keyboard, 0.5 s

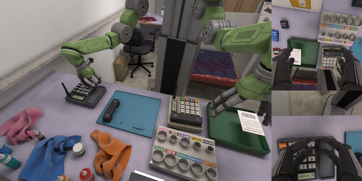R -269 519 631, 16 97 20, 94 -8 -33, 31, tips 19 -23 147, 18 23 147, -18 24 147, -18 -20 144. L 325 362 272, 0 100 -1, -97 0 22, 126, tips 18 74 147, 18 -74 147, -18 -74 147, -18 74 147. Base. Camera 579, -2 68 74, 100 3 0

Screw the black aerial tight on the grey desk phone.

R> a68 r78 w43 k4 q11 j3 x1 ring 0 1 0
